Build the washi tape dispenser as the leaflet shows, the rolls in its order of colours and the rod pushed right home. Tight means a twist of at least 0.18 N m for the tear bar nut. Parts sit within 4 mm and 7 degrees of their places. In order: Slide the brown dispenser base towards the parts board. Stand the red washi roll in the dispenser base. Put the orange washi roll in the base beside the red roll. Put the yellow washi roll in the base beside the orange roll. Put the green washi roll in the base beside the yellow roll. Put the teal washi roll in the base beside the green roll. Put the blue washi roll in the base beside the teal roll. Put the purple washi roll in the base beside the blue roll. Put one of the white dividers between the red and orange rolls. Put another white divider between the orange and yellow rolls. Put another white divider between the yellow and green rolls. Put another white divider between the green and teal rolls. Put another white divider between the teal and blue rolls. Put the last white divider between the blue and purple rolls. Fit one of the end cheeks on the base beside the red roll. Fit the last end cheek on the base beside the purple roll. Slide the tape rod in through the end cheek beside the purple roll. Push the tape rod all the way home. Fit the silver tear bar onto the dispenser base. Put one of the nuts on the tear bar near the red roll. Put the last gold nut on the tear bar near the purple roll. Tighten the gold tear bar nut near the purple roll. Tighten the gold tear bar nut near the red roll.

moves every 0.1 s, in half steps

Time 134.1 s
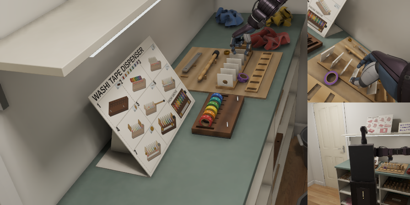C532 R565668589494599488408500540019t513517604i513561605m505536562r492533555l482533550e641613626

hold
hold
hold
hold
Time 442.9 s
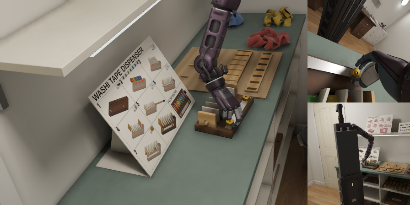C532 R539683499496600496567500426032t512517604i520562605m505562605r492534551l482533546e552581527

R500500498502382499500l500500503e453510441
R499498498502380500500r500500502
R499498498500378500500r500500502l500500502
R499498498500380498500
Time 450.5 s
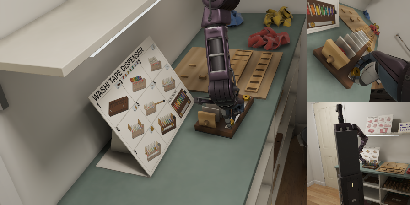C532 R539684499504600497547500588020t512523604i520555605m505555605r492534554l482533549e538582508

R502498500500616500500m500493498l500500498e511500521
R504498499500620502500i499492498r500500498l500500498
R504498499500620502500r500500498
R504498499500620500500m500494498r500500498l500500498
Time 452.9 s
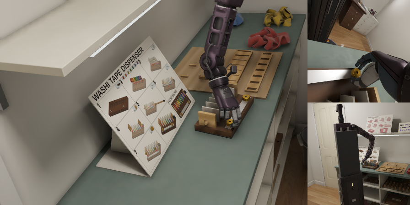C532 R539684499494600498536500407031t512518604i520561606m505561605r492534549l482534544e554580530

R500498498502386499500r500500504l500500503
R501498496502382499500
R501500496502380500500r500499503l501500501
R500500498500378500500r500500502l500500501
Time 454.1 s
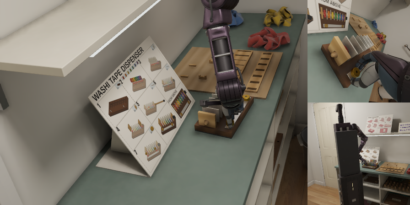C532 R539684499505600499516500599033t512516604i520562606m505562605r492534556l482534549e537582506

R500500498
hold
hold
hold
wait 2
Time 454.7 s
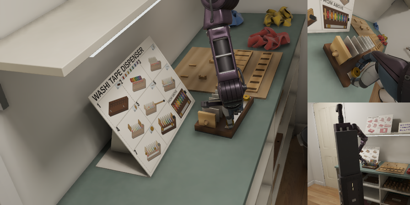C532 R539684499505600499514500599033t512516604i520562606m505562605r492534556l482534549e537582506

R502498499502504500500t500510501i500494500m500495500l501499501
R502498500502508500500
R502500500500510500500t500504500i500494500m500495500
R502500499500514500500i500495500m500495500
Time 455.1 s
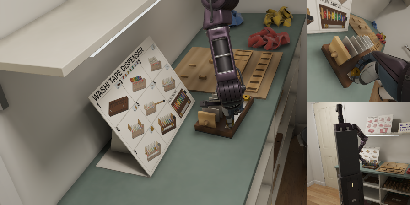C532 R539684499505600499519500598022t512522605i520557606m505557605r492534556l482533550e537582506

R502500499500524500500t501506498i500497499m500498499
R502498499500538500500t502513497i499496498m500497498r500500498l500500498
R502498500500566502500t502518495i499493497m500495497
R502500500500592502500t502515496i499494498m500496498r500500497l501500498
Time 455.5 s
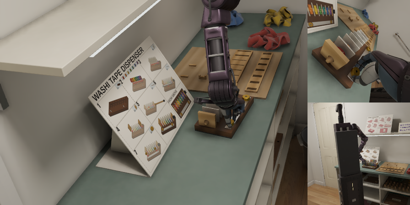C532 R539684499504600498548500588019t511524604i520556605m505555604r492534554l482533549e538582507

R501498502500606500500t503512497m500497499l501500498
R501498502500608500500t504513496r500500498
R503498503500610500500t505515496i499493499m500496499r500500498l500500498
R503498503500610500500t505516496r500500498l500500498
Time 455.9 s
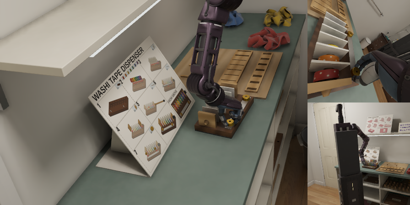C532 R539684499501600496596500527019t511524604i520556605m505555604r492534552l483533547e542583513

R505498503500608500500i499493498r500500498e523496539
R506498501500606502500r500500498l500500498
R506498501500608502500t505516495r500500498l500501498
R506498501500606500500
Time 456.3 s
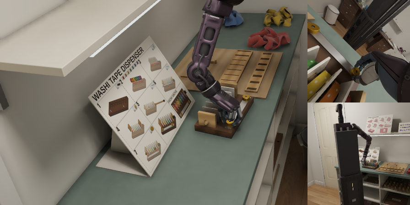C532 R539684499497600496586501449018t511524605i520555605m505554604r492533549l482533544e548582522

R506498501500604500500
R506498500500600502500t506516495i498493498r500501499l500501499
R506498500500594502500
R506498500498588500500
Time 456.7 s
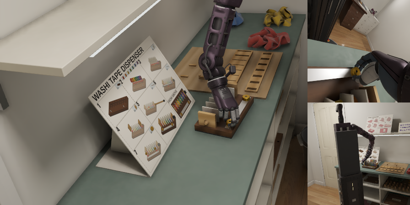C532 R539684499495600499529501404018t511524604i520556605m505554604r492534548l482534543e556579532

R507498498498580500500
R507498498500570500500i499491498r499501499l500501500
R505498497500542500500
hold
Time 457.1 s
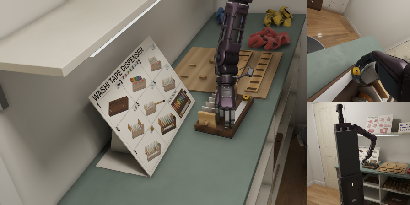C532 R539684500495600501481500402018t512525604i520557605m505555605r491535547l482535543e564579538

hold
R505498497500496500500t504511497i499493498m500497499r500501500
R505498497500490500500t501504499i499498499m500499499
R505498495500480500500t500499500i500501500m500501500r500499500
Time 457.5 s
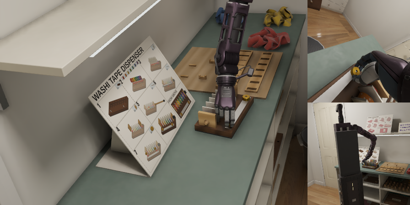C532 R539684500495600501483500401019t512524604i520557605m505555605r491536547l482535543e564579537

R505498495500468500500t500497500i500503500m500503500r500499500
R505500497500448500500t500495500i500505500m500505500
R502500499500430500500t501494500m500506500r500500503l500498502
R500500498502416500500i500502500m500503501r500499503l500499502
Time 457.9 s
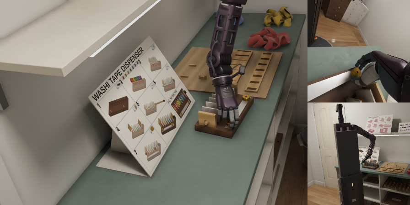C532 R540684499495600499512500401027t512520605i520561605m505559605r491535548l482535543e558579533

R500500498502408500500t501498500r500499506l500499503
R500498498500404498500
R501498496500398498500l501498503
R500500498502396499500r500500502l501499503
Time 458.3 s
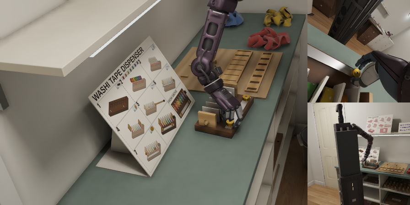C532 R540684499497600496579500439032t512517605i520562605m505561606r491534554l482533547e549581524

R500500498502394500500l501499503
R499498496500394500500r500500501
R501500496500394498500
R501500496502392499500l500500501e470498455
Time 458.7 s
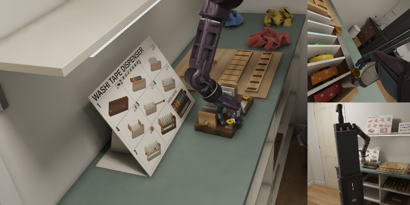C532 R539684499501600495599500513032t513517605i520562605m505561606r492533555l482532549e543583514

R501500496502392500500
R501500496500394500500
R503500497500394498500
R501498496500394500500
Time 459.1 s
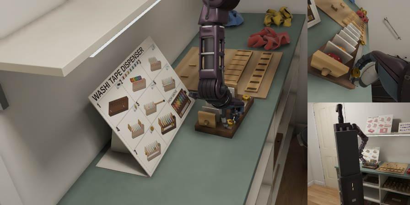C532 R539684499504600498559500581032t513517605i520562605m505561606r491533555l482532550e538582507

R501498496500400500500
R503500497500438500500
R501500496500480500500
hold
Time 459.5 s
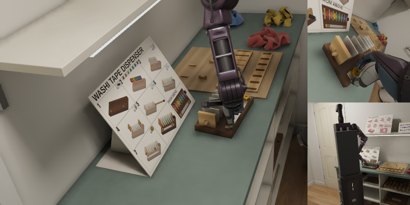C532 R539684499505600499514500599032t513517605i520562605m505561606r491533555l482532550e537582505

hold
hold
hold
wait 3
R502500500500504500500t500505500i500495500m500494500
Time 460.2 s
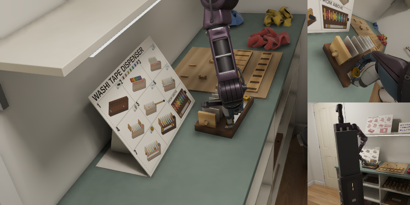C532 R539684499505600499515500599032t513517605i520562605m505561606r491533555l482532550e537582505

R502500500500508500500
R502500499500510500500t500505500i500494500m500494500
R502500499500512502500t500505500i500494500m500496500
R502500499500522502500t500504499i500498499m500498499
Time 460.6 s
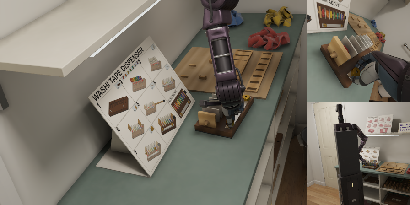C532 R539684499504600499522500598022t513521605i520556606m505555606r491533555l482532550e537582506

R502500499500538500500t501508498i499497499m500496498r500501498l500501498
R500500498500568500500t502513496i499495498m500494497r500500497l501500498
R500498500500594500500m500495498l501500498
R502498500500604500500t502511497i499494498m500495498r500500498l501500498
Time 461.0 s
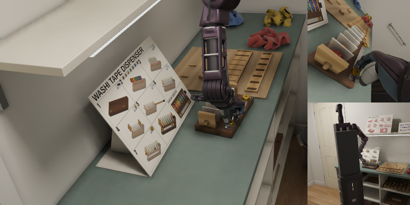C532 R539684499503600497565500576019t512523604i520555605m505554605r492534553l483533548e539582508

R502498500500606500500t502513497i499493498m500494498r500500498l500500498
R502498500500608500500t503514496m500493498r500500498l500500498
R504498501500610502500t503515496r500500498l500500498
R504498501500610502500r500500498
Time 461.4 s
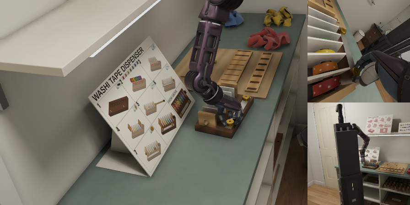C532 R539684499500600496600500506019t512523604i521555605m505553605r492533551l482533546e543583515

R504498501498606500500r500500498l500501498
R504498501498606500500
R504498501500606502500e533486550
R504498501500602502500t504515495r500501499l500501499
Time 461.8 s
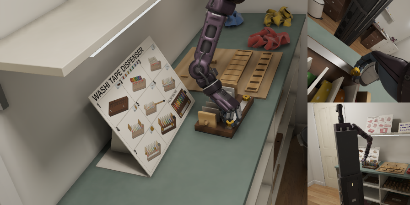C532 R539684499496600496574500433019t511523604i521555605m505553605r492533549l482534544e550581525

R504498501500598500500
R504498499500594500500
R504498499500588500500
R504498499498580501500t504514496i498492498m500493497r500501499
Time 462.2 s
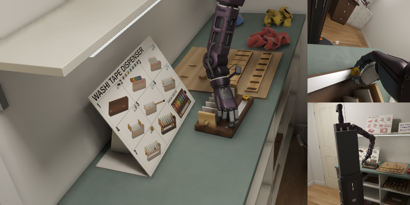C532 R539684499495600500513500401019t512523604i521555605m505554605r492534548l482535543e558579534

R504498499500570502500
R504498499500542500500
R505498497500516500500
R505498497
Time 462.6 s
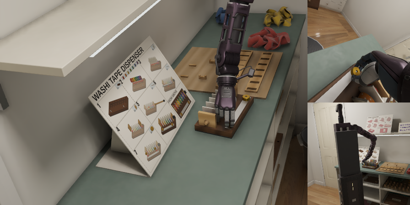C532 R539684499495600501479500402019t513524604i520556605m505554605r492535547l482535543e564579538

hold
Rt502510498i499493499m500494498r500501500
R505498497500494500500t500503499i500498499m500498499
R505498497500488500500t500499500i500501500m500501500r500499500
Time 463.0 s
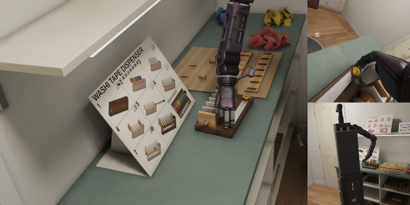C532 R539684499495600501480500402020t513523604i521556606m505554606r492536547l482535543e564579538

R505500497500478500500t500497500i500503500m500503500r500499500
R505500497500468500500t500495500i500505500m500505500
R505498497500448500500t500494500i500505500m500507500r500500503l500500501
R503498497502428500500t500496500i499503500m500506499r500499503l500498505
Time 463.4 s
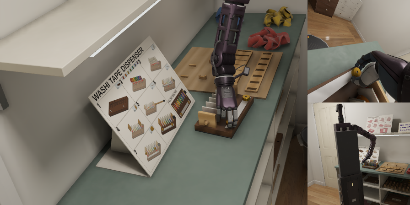C532 R540684499494600499505499400029t513519604i521561605m505560606r492535548l482535543e560579535

R500500498502416499500m500503500r500499506l500499504
R500500498502410499500m500500499l500499502
R500500498500406498500m500499500l500500501
R503500497500400498500r500500502l501500503
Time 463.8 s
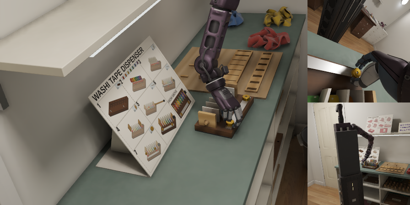C532 R540684499496600496566500424033t513517604i520562606m505562605r492534554l482533547e551581526

R501498496502396500500
R501498496502392500500
R499500496500392498500r500500501l500500501
R499500498500392498500
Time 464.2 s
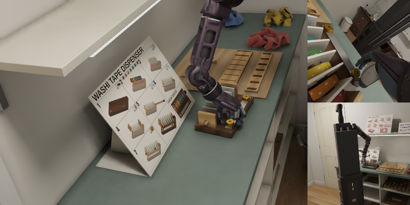C532 R540684499499600495600500493033t513516604i520562606m505562605r492534555l482533550e544583516

R501500496500390500500
R501500496500390500500
R501498496502390500500e476494465
R501498494502392500500
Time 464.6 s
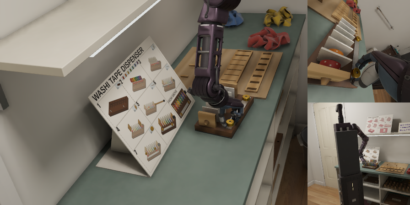C532 R539684499503600496573500568033t513516604i520562606m505562605r492534555l482533550e539582509

R501500496500394500500
R503500497500402500500
R503500497500438500500
R503500497500478500500
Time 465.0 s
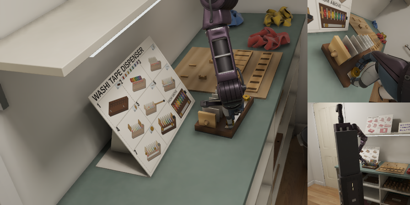C532 R540684499505600499516500599033t513516604i520562606m505562605r492534555l482533550e536581505

R500500498
hold
hold
R502498499502500500500
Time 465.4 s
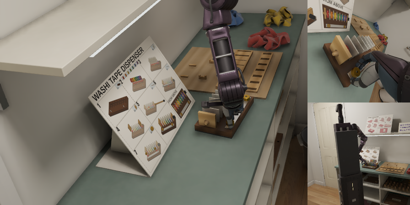C532 R539684499505600499514500599033t513516604i520562606m505562605r492534555l482533550e536581505

hold
hold
hold
hold
R498500500498504500500t500510500i500494500m500495500
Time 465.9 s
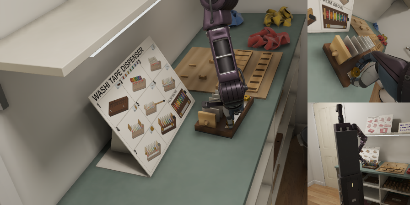C532 R539684499505600499515500599033t513517604i520562606m505562605r492534555l482533550e536582504

R498500500498510500500
R500498498500512500500t499504500i500494500m500495500
R500498498500512500500t500498500i500495500m500495500
R502500500500522500500t500500499i500498500m500499500
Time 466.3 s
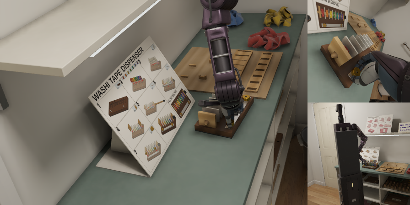C532 R539684499505600498524500597022t513521604i520556606m505556606r492534555l482533550e537581505

R502500500500538500500t500507499i500496499m500497499r500500499l500500499
R500498498500560500500t501513497i499494498m500495498r500500497l500500498
R500498498500578500500t501513497m500495498
R502500500500588500500t502509498i499495498m500496498l501500498
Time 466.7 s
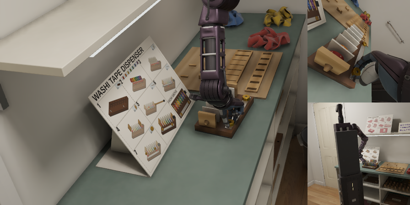C532 R539684499503600496567500574019t512524604i520555606m505556605r492534553l482533548e538582507

R502498500500588500500t502509498i499494498r500500498l501500498
R502498499500588500500r500500498
R502498499500588500500t502511497m500495498r500500498l500500498
R500498498500588500500r500500498l500500498
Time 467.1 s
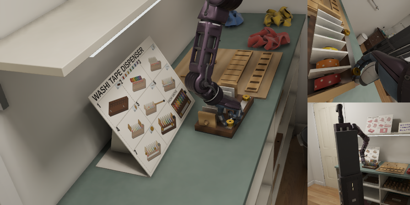C532 R539684499501600495599500517019t512524604i520555605m505556605r492533551l483533546e541583512

R500498498498582500500t503511497i499493498r499500498
R500498498498552500500r499500498l500500498
R500498498500518500500t502512497m500494498r500501498
Ri498492498l500501499
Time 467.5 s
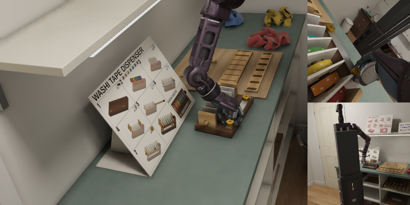C532 R539684499499600495599500485019t513524604i521555605m505556605r492534548l482533544e544583516

Rr500501499l500501499
Rt502509497i499494498m500495498
R500498498500496500500t501503499i500498499m500498499
R503498497500490500500t500499500i500501500m500501500r500499500l500499500
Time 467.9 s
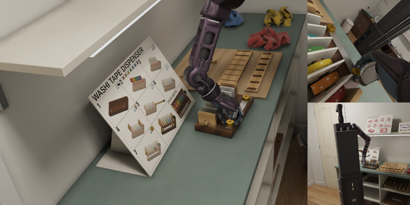C532 R539684499500600495599500488020t513524604i521556605m505557605r492534548l482534543e544583516

R502498499500480500500t500497500i500503500m500503500
R502498499500466500500t499495500i500505500m500505500
R502500499500434500500e480496472
R500500498500404500500t500497500m500502500r500500501l500500501
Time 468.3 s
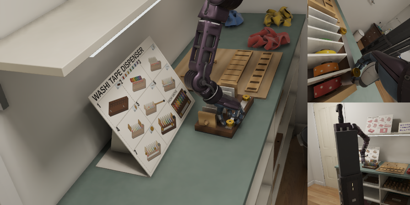C532 R539684499501600494597500525030t512519604i521561605m505561605r492533548l482533544e542583513

R499498498500388500500t500498500r500501504l500500503
R500498498502384500500r500500504
R502500499502384500500i499500500l501499504
R503500497500394500500r500500502
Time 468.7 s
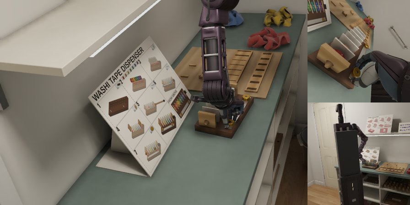C532 R539684499505600498544500590031t512518604i520562605m505561605r492533552l482533548e537582506

R501498496500434500500r500500502l501500503
hold
R502500500r500500502l500500501
Rl500500501
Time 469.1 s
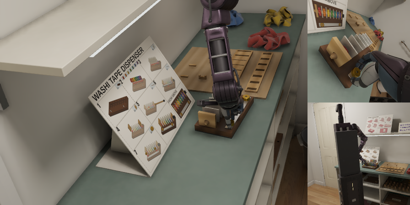C532 R539684499505600498526500597031t512518604i520562605m505561605r492533554l482533550e537581505

R502500499500500502500
Rr500500501
hold
hold
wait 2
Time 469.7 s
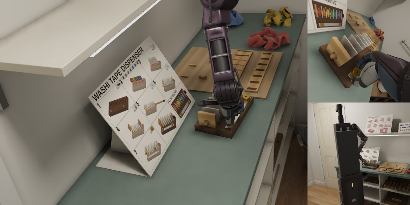C532 R539684499505600498526501597031t512518604i520562605m505561605r492533555l482533550e537581505

R500498498505502497500t500511500i500488500m500489500
R500498498509504496500
R500498498507506498500t500503500i500498500m500499500
R500498498502508500500t502513496i499496498m499496497r500501499l500500498
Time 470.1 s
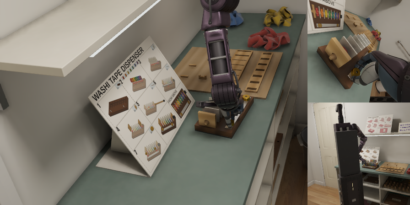C532 R539684499507600502529496596021t512522605i520555606m506556606r492533555l482533550e537582504

R500500498502512500500t504525490i498490495m499490494r500500497
R502500500502518500500t505531486i498484494m499485493
R502498500500522500500l501500498
R501498502500528500500t505530486i497483494m500485494r500500498
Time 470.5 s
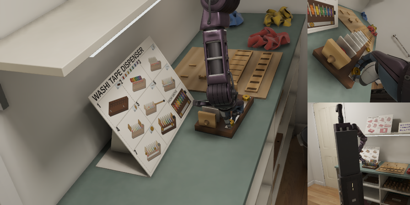C532 R539684499507600501542496590018t512525604i521555605m504555604r492533552l483533548e537583504

R501498502500542500500t504530486r500500498l501500498
R501498502500556500500r500500498l500500498
R501498502500562500500
R502498500502558500500r499500498l500500498
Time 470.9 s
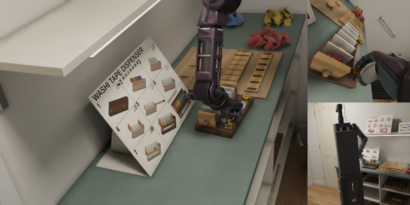C532 R539684499507600499575496566018t512525604i519555605m505555605r492533550l482533546e538583506

R502498500502538500500
hold
Rr500501499l500501499
hold
R502498500500502500500
